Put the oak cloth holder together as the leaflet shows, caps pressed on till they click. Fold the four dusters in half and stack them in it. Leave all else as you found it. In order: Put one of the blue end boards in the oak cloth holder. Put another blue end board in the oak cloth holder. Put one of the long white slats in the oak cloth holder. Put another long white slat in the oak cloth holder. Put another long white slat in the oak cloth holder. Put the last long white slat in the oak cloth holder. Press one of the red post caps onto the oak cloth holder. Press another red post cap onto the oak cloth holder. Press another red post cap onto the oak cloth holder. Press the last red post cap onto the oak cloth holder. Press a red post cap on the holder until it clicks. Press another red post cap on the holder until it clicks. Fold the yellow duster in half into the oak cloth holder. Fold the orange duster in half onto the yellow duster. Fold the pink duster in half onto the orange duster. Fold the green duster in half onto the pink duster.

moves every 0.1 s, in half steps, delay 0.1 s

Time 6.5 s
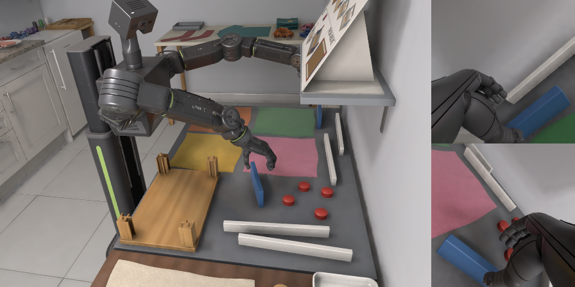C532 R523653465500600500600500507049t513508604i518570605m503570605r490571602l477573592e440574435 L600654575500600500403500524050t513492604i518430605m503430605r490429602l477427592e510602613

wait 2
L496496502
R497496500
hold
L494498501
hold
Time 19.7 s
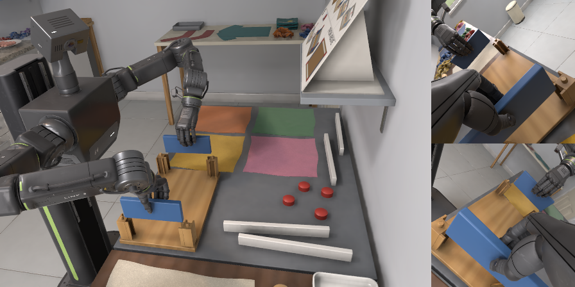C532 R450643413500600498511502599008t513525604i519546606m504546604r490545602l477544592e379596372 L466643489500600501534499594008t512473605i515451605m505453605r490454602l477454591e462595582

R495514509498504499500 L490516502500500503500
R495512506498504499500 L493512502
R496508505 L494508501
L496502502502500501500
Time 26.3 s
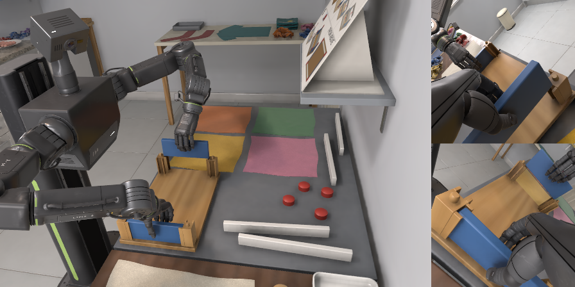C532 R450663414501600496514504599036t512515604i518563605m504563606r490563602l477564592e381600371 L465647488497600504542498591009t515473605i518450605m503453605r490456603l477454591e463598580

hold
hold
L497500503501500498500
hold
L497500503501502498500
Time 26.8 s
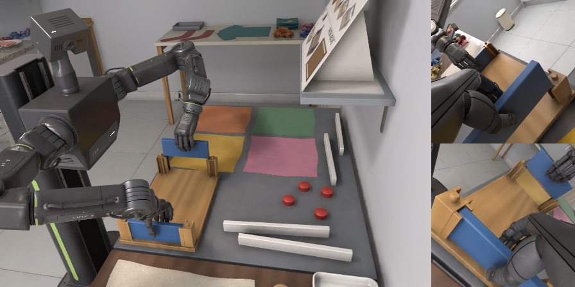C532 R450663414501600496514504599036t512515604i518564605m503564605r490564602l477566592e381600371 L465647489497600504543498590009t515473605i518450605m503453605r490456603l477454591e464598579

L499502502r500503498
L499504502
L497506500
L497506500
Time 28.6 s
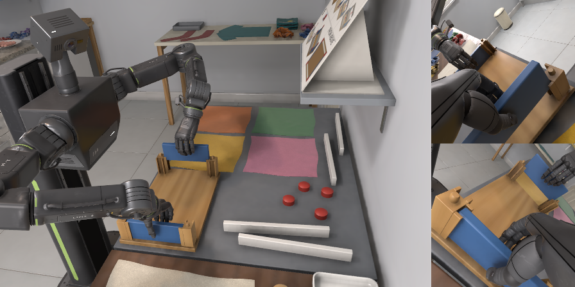C532 R450663414501600496514504599036t512515604i518564605m503564605r490564602l477566592e381600371 L465651489498600504543497590009t515473605i518450605m503453605r489456602l477454591e464600579

L499522502
L499522502
L497522503
L499522502
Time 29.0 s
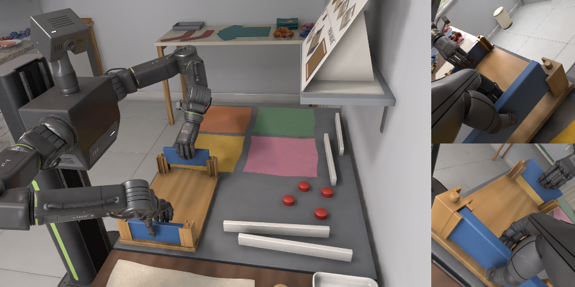C532 R450663414501600496514504599036t512515604i518564605m503564605r490564602l477566592e381600371 L465656489498600504543497590009t515473605i518450605m503453605r489456602l477454591e465602579

L499522502e503508497
L499524502e503510497
L499522502499502502500e503508493
L499520502
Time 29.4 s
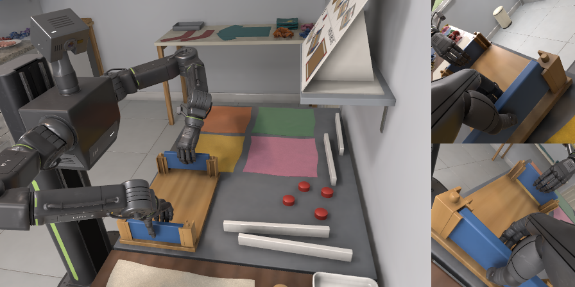C532 R449663414501600496513504599036t512515604i518564605m503564605r490564602l477566592e381600371 L465660489498600504543497590009t515473605i518450605m503453605r489456601l477454591e465604579

L499516502
L499514502500500500500
L499508502
L499504502
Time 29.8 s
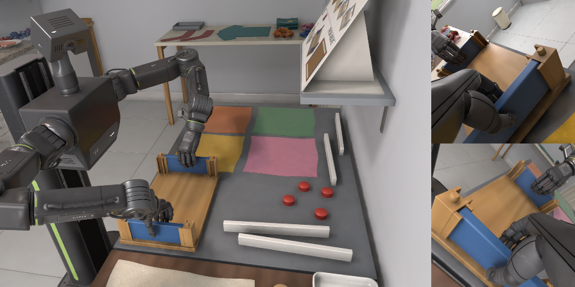C532 R450663414501600496514504599036t512515604i518564605m503564605r490564602l477566592e381600371 L465663488497600504544498590009t515473605i518449605m503453605r489456601l477454591e465605578

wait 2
Lt499484494m500506497r501500500
hold
Lt499488496i500506498m500504498
Lt500496499i500502499m501501499r499500500
Lt500501500i500499500m501499500r499500500
Lt500501500i500499500m500498500r499499500l500498500
Lt500502500i500498500m500498500r500498500l500497500
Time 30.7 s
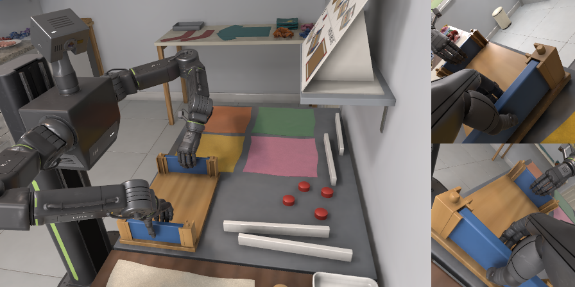C532 R450663414501600496514504599036t512515604i518564605m503564605r490564602l477566592e381600371 L465664488497600504544498590012t515474605i518448606m503452605r489455602l477454591e465606578

Lt500502500i500497500m500497500r500497500l500496500
Lt499505500i500494500m500493500r500492500l500493500
Lt499509499i500490500m500488500r500487500l500486501
Lt498509500i499491500m500488501r501489500l499487501
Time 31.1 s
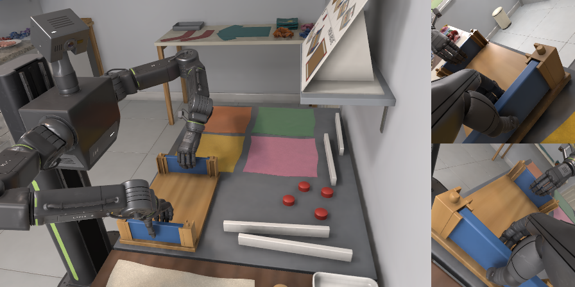C532 R449663414501600496514504599036t512515604i518564605m503564605r490564602l477566592e381600371 L465664488497600504544498590020t515478605i518444606m503447605r489450602l477448591e465606578

Lr501489501l500489500
Lt499503500m500496500r500493501l500494500
hold
Lr500498500
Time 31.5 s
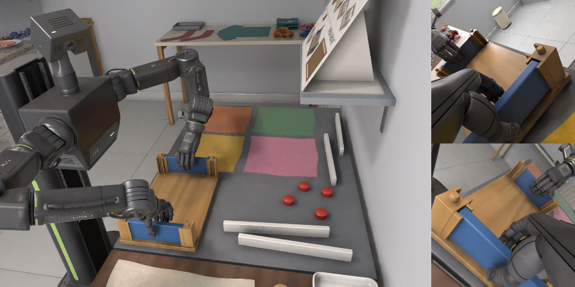C532 R449663414501600496514504599036t512515604i518564605m503564605r490564602l477566592e381600371 L465664488497600504544498590036t513485605i517436606m503437606r489437602l476435592e465606578

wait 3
R499494502 L499494502
R499482502e503484500 L499482502e501484498
R499464502e503466500 L499464502e501466498
R497446503e502450501 L497448503e501450498
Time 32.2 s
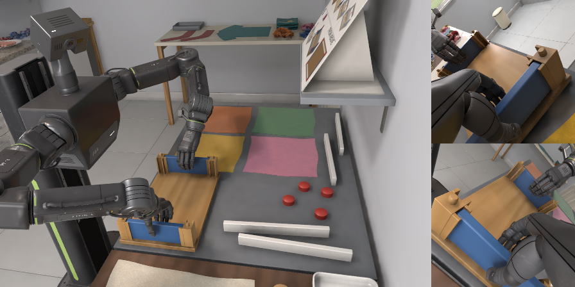C532 R450661414501600496513504599036t512515604i518564605m503564605r490564602l477566592e381600371 L465662488497600504544498590036t513485605i517436606m503436605r490436602l476434592e465605578

R497436503e499446502 L497438503e500448500
R497440503e500450500 L497442503e500450500
R499448502e502450501 L499446502e501452498
R497456500e503452500 L499454502e503456497
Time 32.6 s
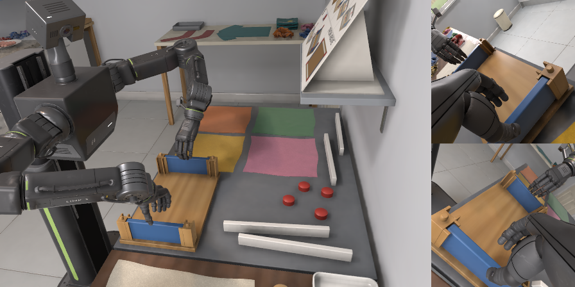C532 R449651415501600496514504599036t512515604i518564605m503564605r490564602l477566592e380591371 L465651489497600504544498590036t513485605i517436606m503436605r490436602l476434592e465596578

R499466502e506454499 L499466502e503460497
Re507470501
hold
R499498502 L499500502
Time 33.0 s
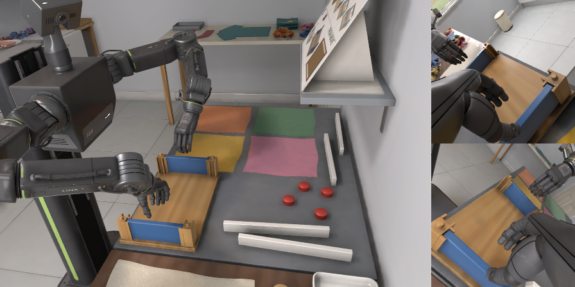C532 R449646415501600496513504599036t512515604i518564605m503564605r490564602l477566592e381583371 L465646489497600504544498590036t513485605i517436606m503436605r490436602l476434592e465588578

hold
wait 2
Lt499502500i500497500m500499500
Lt499508501i501490501m501494501r500507498l501503500
Lt499517500i502484501m501485501r501521485l503518495
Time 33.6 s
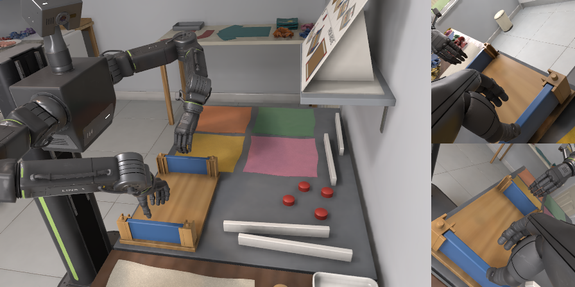C532 R450646414501600496513504599036t512515604i518564605m503564605r490564602l477566592e381583371 L465646488497600504544498590037t513485605i517436606m503436605r490436602l476434592e465589578

Lt500522499i502479499m502478500r502530465l506530480
Lt500518498i502486498m502480499r502522459l505529462
Li501491498r501509469l504516465
Ll501504480
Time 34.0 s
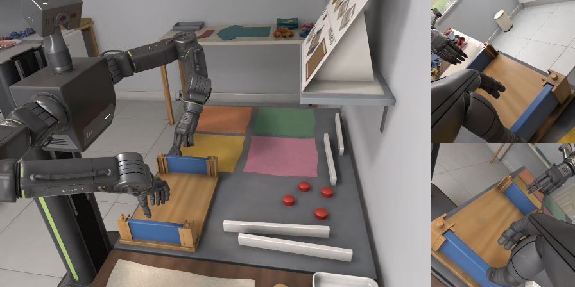C532 R450646414501600496514504599036t512515604i518564605m503564605r490564602l477566592e381583371 L465646488497600504544498590079t512507604i519415606m505416606r491466571l482464573e465589578

hold
Li500499500r500500498l500500498
Rt500498501i500503501m500501500
Rt500492502i501510502m500506501r500491497l500497500
Rt500483500i502519500m501515501r501478485l502482494 Ll500500499
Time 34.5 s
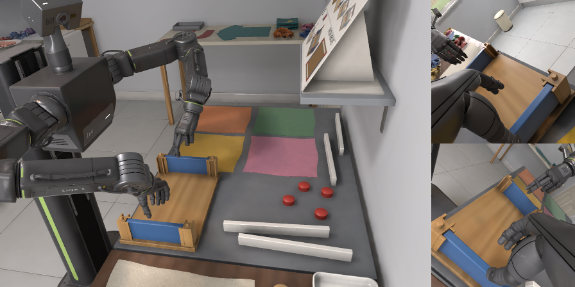C532 R450646414501600496514504599037t512515605i518564606m503564605r490564602l477566592e381583371 L465646488497600504544498590081t512510603i520411604m506411605r492466556l482468552e465589578

Rt501478498i502520498m502522500r502472468l505469480
Rt501482497i501516497m502520499r502479459l504472465
Rr501490471l503484467 Ll500499499
hold
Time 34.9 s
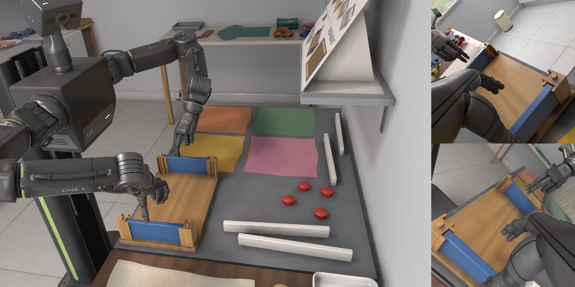C532 R450646414501600496514504599078t513494604i520586605m505584606r491535572l482536574e381583371 L465646488497600504544498590081t512510603i520412605m506411605r492466556l482468551e465589578

Rr500500498
Rr500500498
Rl500500498
hold
Rr500500499
Rl500500499
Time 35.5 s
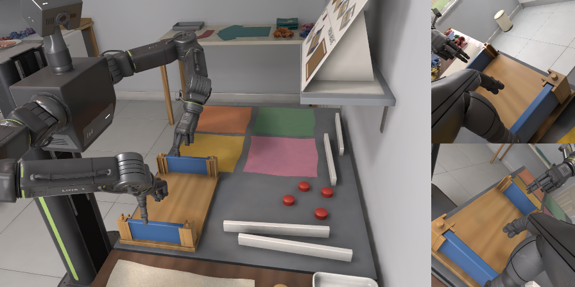C532 R450646414501600496514504599080t513490603i520589604m506589605r492533557l482532552e381583371 L465646488497600504544498590081t512510603i520412605m506411605r492466556l482467550e465589578

Rr500501499
hold
Rl500501499
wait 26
B502501500
B509504500
B520508500
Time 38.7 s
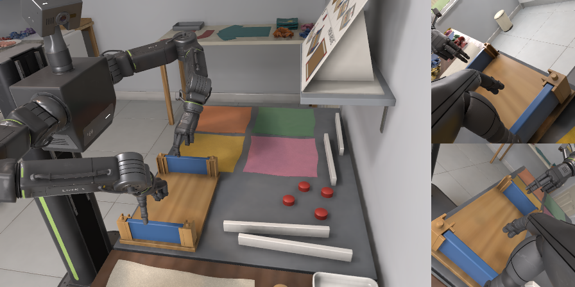C532 R450646415501600496514504599080t513490603i520589604m506589605r492534556l482533550e381583371 L465646489497600504544498590081t512510603i520412605m506411605r492466556l482467550e466589578

R505500504500500500500 B530513500
B539517500
R503500503 B546520500
B551522500
